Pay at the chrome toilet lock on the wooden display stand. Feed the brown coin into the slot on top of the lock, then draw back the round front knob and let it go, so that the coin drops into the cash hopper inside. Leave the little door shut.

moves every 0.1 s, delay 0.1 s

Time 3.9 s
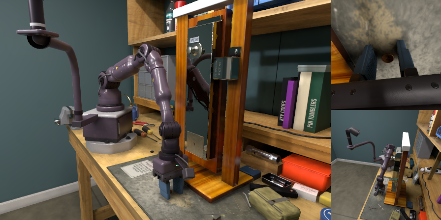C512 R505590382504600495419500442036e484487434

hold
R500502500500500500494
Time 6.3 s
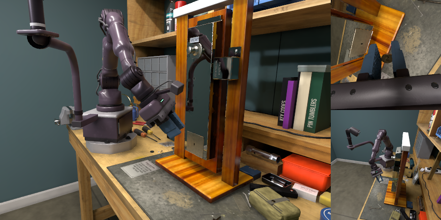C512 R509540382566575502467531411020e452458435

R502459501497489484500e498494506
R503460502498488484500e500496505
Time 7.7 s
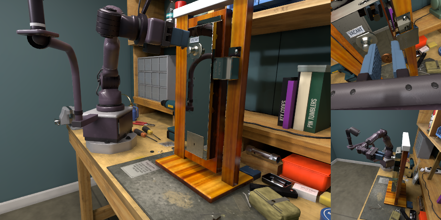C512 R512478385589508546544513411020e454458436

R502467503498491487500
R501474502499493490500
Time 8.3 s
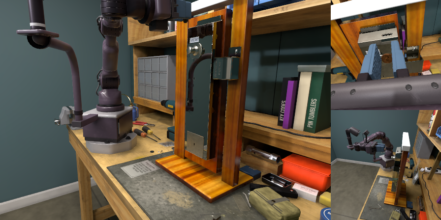C512 R512463387581493558558500419020e453462431

R500500500
hold
R505496503
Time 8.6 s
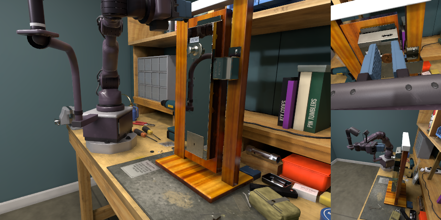C512 R512463387581493558558500419020e453462431

R513490509
R522488516
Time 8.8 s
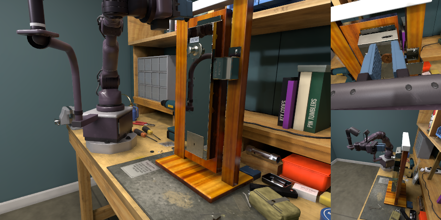C512 R514462388581493558558500419020e453462431

R529490521
R530494521
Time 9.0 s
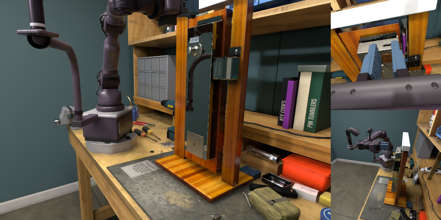C512 R519459391581493558558500419020e454460434

R526499518
R519502513
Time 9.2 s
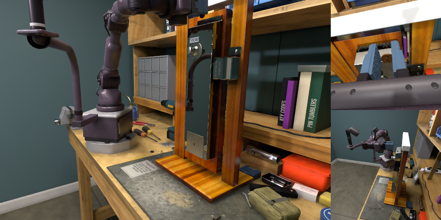C512 R525458396581493558558500419020e456458437

R512502508
R506501505
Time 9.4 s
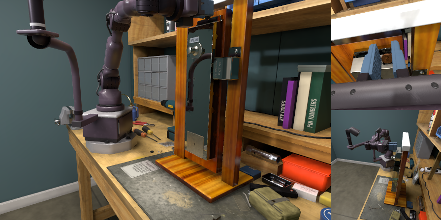C512 R529459399581493558558500419020e458457438

R502501502
hold
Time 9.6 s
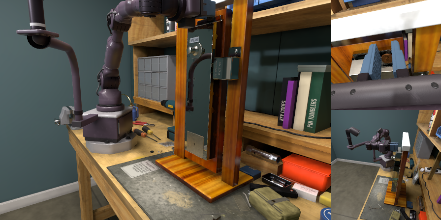C512 R530459399581493558558500419020e458457439

hold
R499501499
R499503499
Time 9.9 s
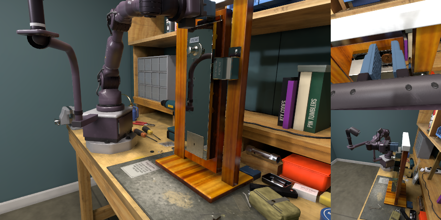C512 R530459399581493558558500419020e458457439

R500504500
R500504500
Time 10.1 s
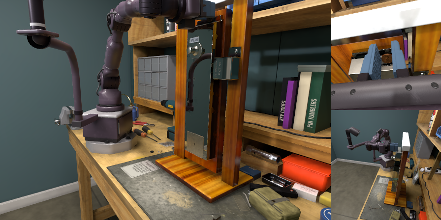C512 R530460399581493558558500419020e458457439

R500504500
R500505500
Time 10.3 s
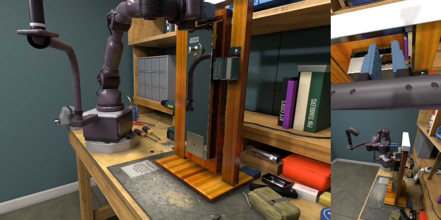C512 R530461399581493558558500419020e458457439

hold
hold
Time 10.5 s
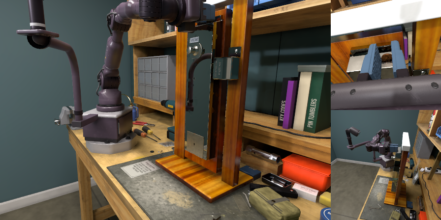C512 R530462399581493558558500419020e458457439

hold
R500500500500500500510
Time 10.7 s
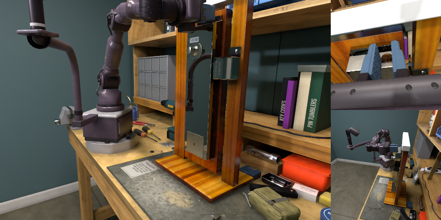C512 R530462399581493558558500419020e458457439

hold
hold
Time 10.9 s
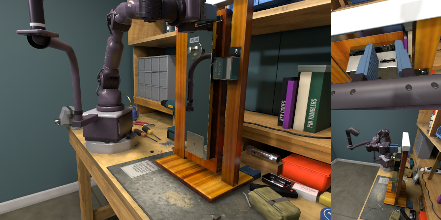C512 R530462399581493558558500419030e458457439

hold
R496500498499500501514
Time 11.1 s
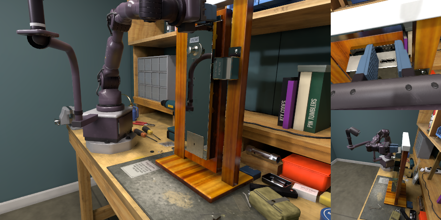C512 R530462399581493558558500419030e458457439

R490501496498500504500
R484503494495500507500
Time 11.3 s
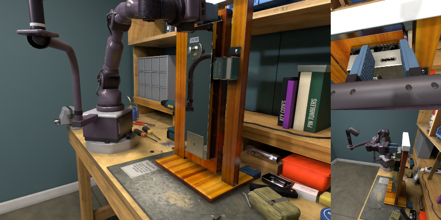C512 R529462399581495558558500419044e458457439

R482506495492500511500
R482511497491500513500
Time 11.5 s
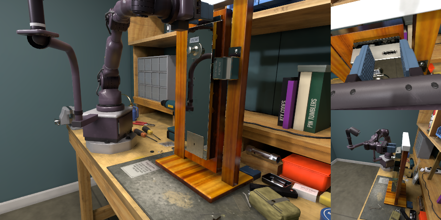C512 R525463397581502558558500419044e457457439

R483515499491500514500
R485518500491500514500
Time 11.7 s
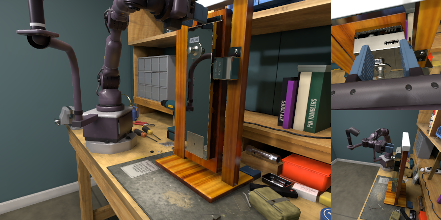C512 R521465397581514557558500418044e456456439

R488519502490500514500
R491521504490500514500e505494511
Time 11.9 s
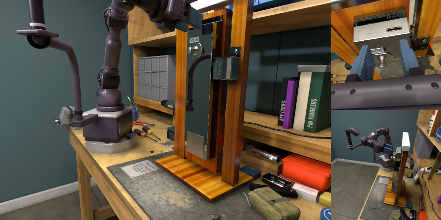C512 R518469397579527556558500418044e456455441

R493522505490500514500
R495522506490500514500
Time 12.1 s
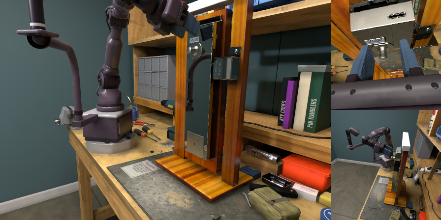C512 R516474398575539553558500418044e456453443

R497522505491500514500
R500521505491500513500
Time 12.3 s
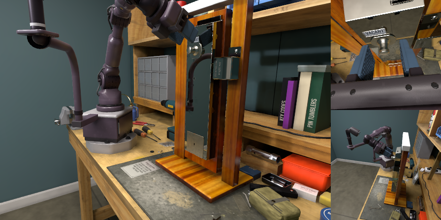C512 R515479399571550550558500418044e457452446

R502518505492499511500
R503515505495500508500
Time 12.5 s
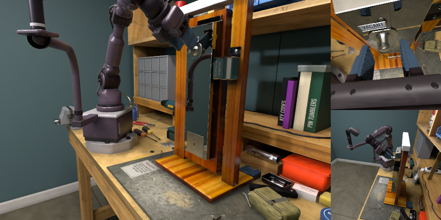C512 R516483400566559546558500418044e458451448

R504513505498500504500
R504510504
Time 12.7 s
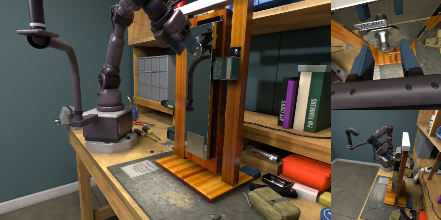C512 R516486401563564545558500418044e459450450

R503505502
hold
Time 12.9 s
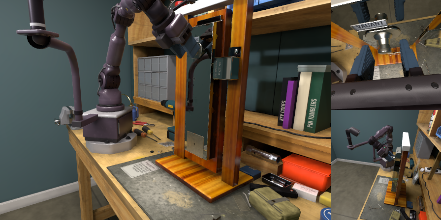C512 R517488402562564545558500419044e460450450

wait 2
R500500500500500500460
R500500500500500500460
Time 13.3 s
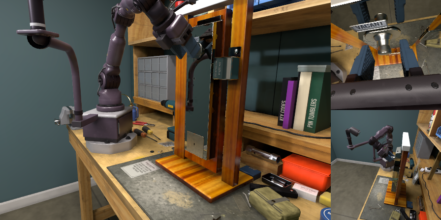C512 R517488402562564545558501419044e460450450

R500500500500500500460
R500499500500500500476
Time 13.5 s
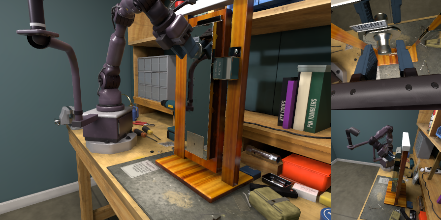C512 R517488402562564545558501419023e460450450

hold
hold
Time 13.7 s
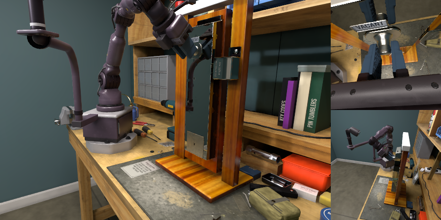C512 R517488402562564545558501418019e460450450

R498499502
R494500508
R492500511
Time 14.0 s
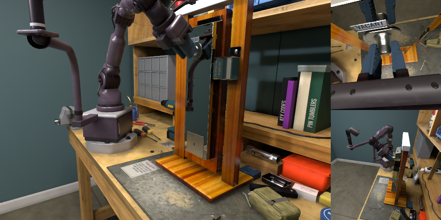C512 R517488402563564545558500418019e460450451

R492500511
R494500508
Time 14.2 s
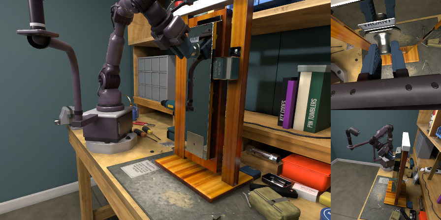C512 R515488404563564544557500418019e458448453

hold
hold
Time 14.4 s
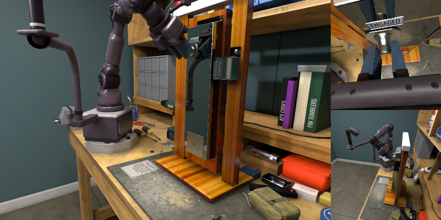C512 R514488406563564544557500418019e457447454

hold
R498500502500499500540
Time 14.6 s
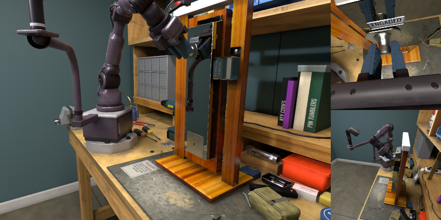C512 R514488406563564544557500418019e457447454

R498500502500499500540
R498500502500499500540
R498500502500499501540
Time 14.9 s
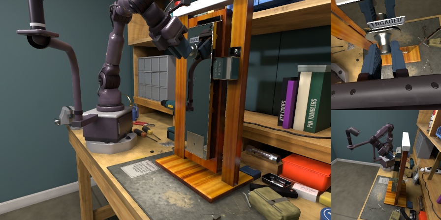C512 R514488406563564544557500418019e457447454

R498500501500499501540
R499500501500499500525
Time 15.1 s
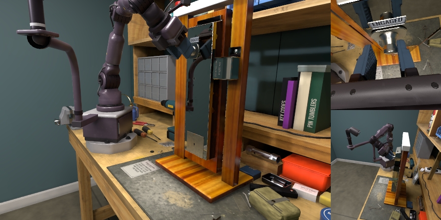C512 R514488406563564544558500418047e457447454

hold
R500500500500500500500
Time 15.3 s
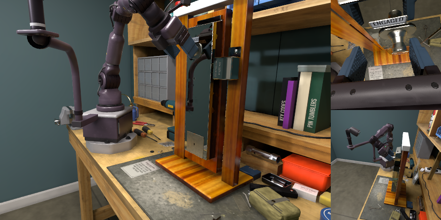C512 R514488406562564545558500419072e457447454

R494498496500500500508
R484494489
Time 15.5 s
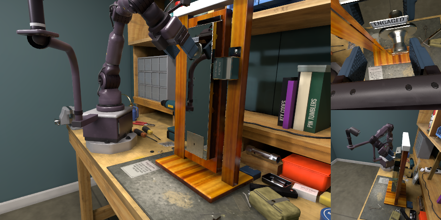C512 R514488406563564545558500419072e457447455

R472489483
R462485479
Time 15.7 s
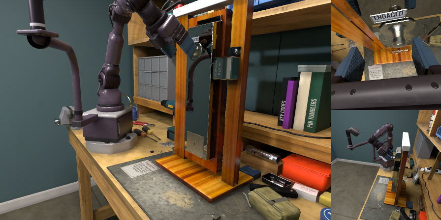C512 R511487404563564545558500419080e456447453

R461484479
R467485483
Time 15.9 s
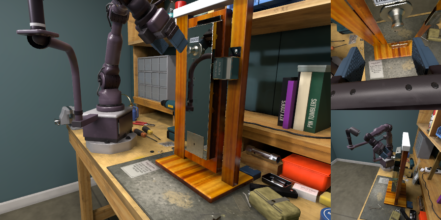C512 R503484400563564545558500419080e454448451

R478490489
R490496495
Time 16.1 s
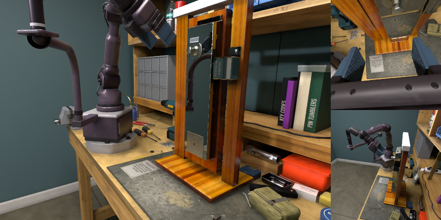C512 R496480396563564545558500419080e452448448

R498499499
hold
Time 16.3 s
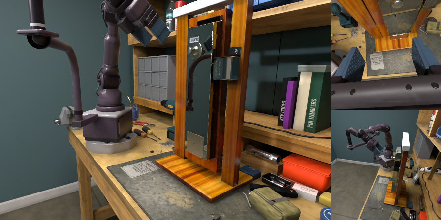C512 R493479395563564545558500419080e452449447

hold
hold
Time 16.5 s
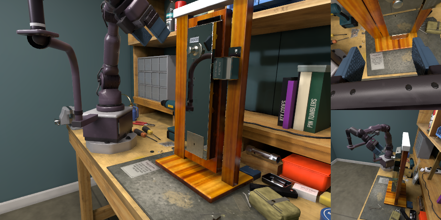C512 R493479395563564545558500419080e452449447

hold
hold
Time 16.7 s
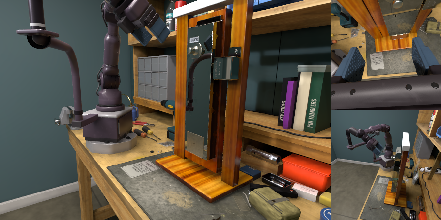C512 R493479395563564545558500419080e452449447

hold
hold
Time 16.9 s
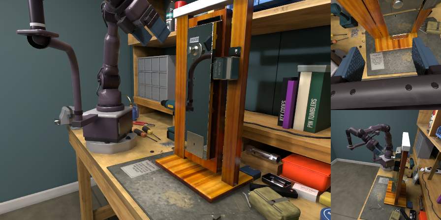C512 R493479395563564545558500419080e452449448

hold
hold
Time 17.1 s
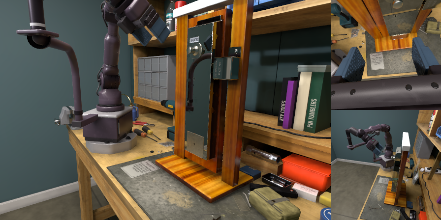C512 R493479395563564545558500419080e452449448

done
